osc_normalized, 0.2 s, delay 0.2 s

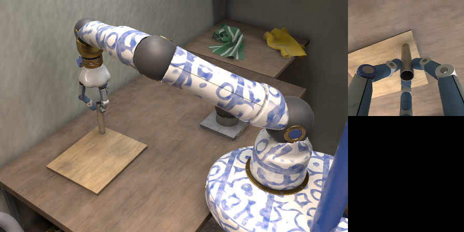R 625 -84 121, 0 0 -100, -88 -47 1, 19, tips 0 -16 147, 16 9 147, -16 9 147. Base. Camera 68 760 817, 27 -75 -60, -94 -35 1

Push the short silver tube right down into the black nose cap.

[0.001, 0.000, 0.014, 0.000, 0.000, 0.000, 0.98, 0.000, 0.010, -0.007, -0.014, -0.010, -0.011, 0.012, -0.005, -0.010, 0.000, 0.000, 0.000]
